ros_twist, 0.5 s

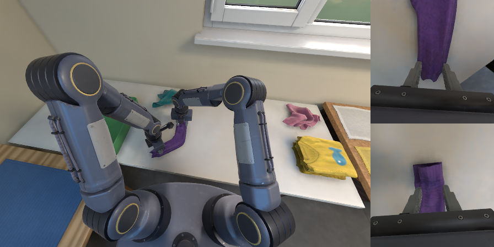R 523 46 37, 7 0 -100, -4 -100 0, 40. L 357 159 40, 0 -1 -100, -85 -53 0, 40. Base. Head 3 55. Camera 46 4 727, 57 3 -82, 5 -100 0

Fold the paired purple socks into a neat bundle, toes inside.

right_twist: {linear: {x: -0.002, y: -0.020, z: 0.058}, angular: {x: 0.00, y: 0.01, z: 0.35}}
right_gripper: {position: 0.040}
left_twist: {linear: {x: -0.006, y: 0.010, z: 0.040}, angular: {x: 0.01, y: 0.00, z: 0.54}}
left_gripper: {position: 0.040}
cmd_vel: {linear: {x: 0.000, y: 0.000}, angular: {z: 0.000}}
head: {pan: 0.00, tilt: 0.00}
